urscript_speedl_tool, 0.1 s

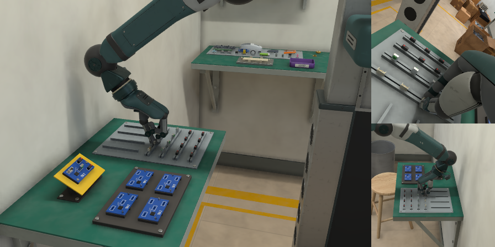R -77 407 807, 4 99 11, 95 0 -32, 0, tips 15 38 125, 16 52 126, 6 44 71. Base. Camera 427, 0 41 91, 100 0 0

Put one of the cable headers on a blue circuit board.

speedl(in_tool([0.002, 0.000, -0.015, 0.00, 0.00, 0.00]), a=5)
rq_move(254)
set_thumb([0.000, 0.000, 0.000])
set_index([0.000, 0.000, 0.000])
set_middle([0.000, 0.000, 0.000])
set_base([0.000, 0.000, 0.00])
